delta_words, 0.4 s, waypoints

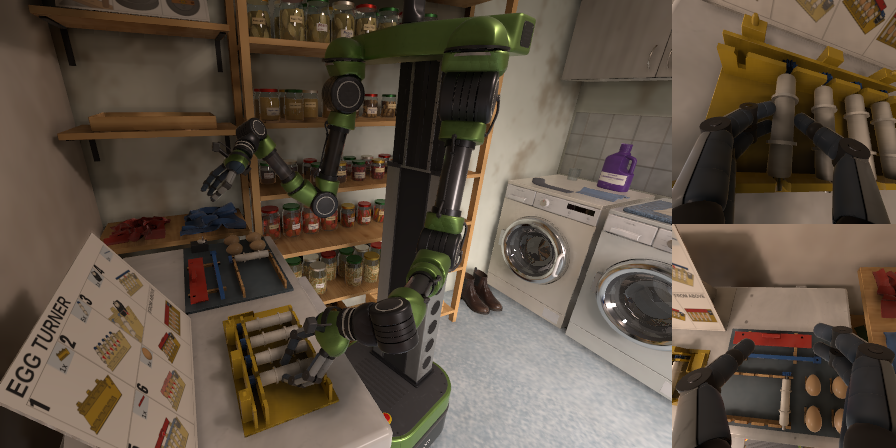R -363 280 920, -60 71 -37, -53 0 85, 65, tips 0 -42 145, 12 40 147, -12 40 147. L -81 505 483, -72 68 -15, -41 -24 88, 20, tips 0 20 145, 12 -17 146, -12 -18 146. Base. Camera 1388, 1 37 93, 100 -2 0

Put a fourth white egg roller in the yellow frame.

R right 0 open 1t500499500i500500500m500500500 L right 15 up 44 away 4 tipaway 0 open 5t500502500i500496500m500496500 B500500500
